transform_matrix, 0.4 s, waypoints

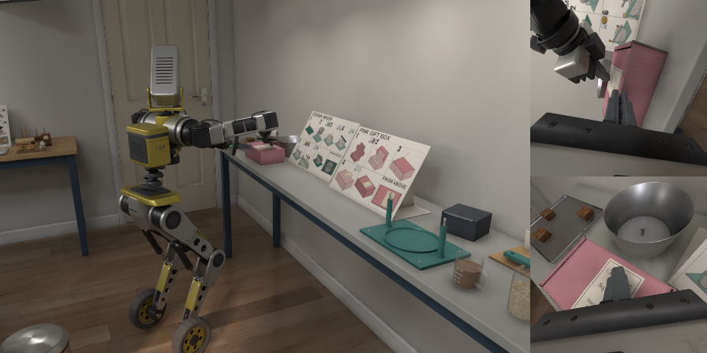R 650 -82 92, 70 27 -66, 36 -93 0, 0. L 533 -24 84, 83 -51 -23, -21 9 -97, 3. Base. Camera -1074 -1563 632, 71 63 -31, 66 -75 -1
right matrix: 0.619 0.363 0.697 0.650 0.241 -0.932 0.271 -0.082 0.748 0.000 -0.664 0.092; gripper: 0.000
left matrix: -0.515 -0.206 0.832 0.533 -0.857 0.094 -0.507 -0.024 0.027 -0.974 -0.225 0.084; gripper: 0.003
base: 0.000 0.000 0.000

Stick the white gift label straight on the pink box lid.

right matrix: 0.626 0.355 0.694 0.619 0.238 -0.935 0.263 -0.068 0.742 0.000 -0.670 0.087
left matrix: -0.513 -0.244 0.823 0.541 -0.858 0.110 -0.502 -0.028 0.032 -0.964 -0.266 0.058; gripper: 0.000
